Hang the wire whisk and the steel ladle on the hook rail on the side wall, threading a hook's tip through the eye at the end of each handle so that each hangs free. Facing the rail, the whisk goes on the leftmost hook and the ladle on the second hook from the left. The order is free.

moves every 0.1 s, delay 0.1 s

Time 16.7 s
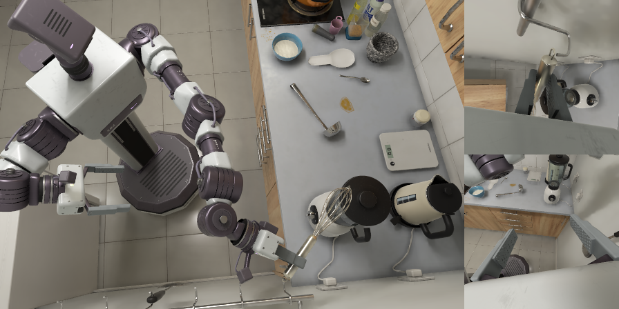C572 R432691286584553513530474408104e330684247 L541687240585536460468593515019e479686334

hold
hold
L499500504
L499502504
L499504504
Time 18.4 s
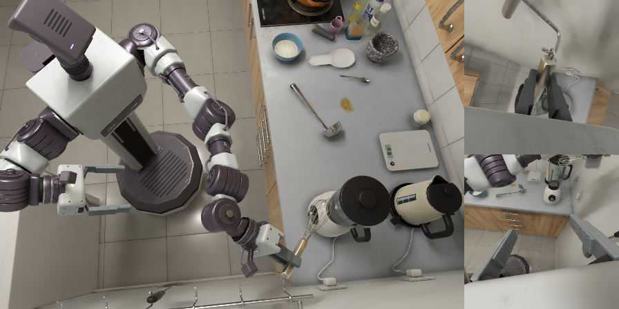C572 R432691286584553513530474408104e330684247 L539696239578540453449585487019e486698336

L494509497481497514500
L493509496482497513500
L493508496482497513500
L493507495482497513500
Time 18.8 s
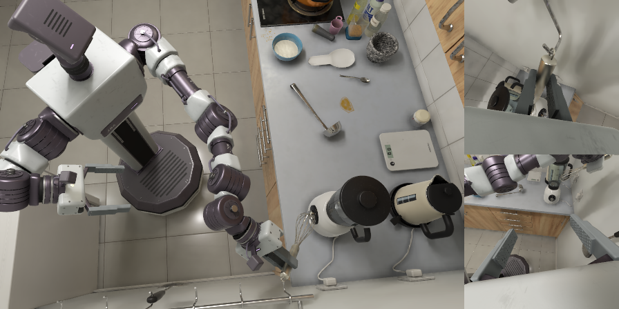C572 R432691286584553513530474408104e330684247 L537700237573542446435568466019e487705337

L492507494482498514500
L492507493482498514500
L492507492482498514500
L492506491483497513500e496509498
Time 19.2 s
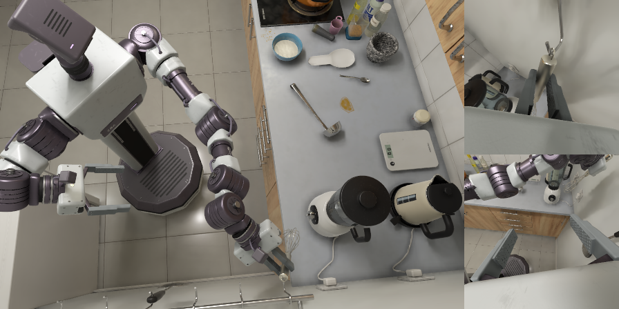C572 R432691287584553513530474408104e330684247 L535702234568541439427545449019e487712337

L492506489483497514500e494510498
L492504487482498514500
L492503487483498513500
L494501491489499508500
